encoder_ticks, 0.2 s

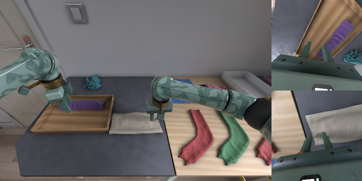R joints 84 27 -84 97 107 -109 98, 508 -104 31, 2 -1 -100, -9 100 -1, 36. L joints 80 54 -60 105 128 -131 24, 505 295 131, 0 0 -100, 94 34 0, 39. Torso joints 241. Base. Head 0 42. Camera 192 0 502, 74 0 -67, 0 -100 0
2999,2360,1097,3146,3271,808,3166,36,2956,2662,1361,3243,3500,560,2317,39,241,0,0,2048,2047,2526

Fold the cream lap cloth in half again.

2984,2363,1100,3146,3253,821,3151,36,2955,2662,1362,3243,3500,560,2317,39,241,0,0,2048,2046,2526
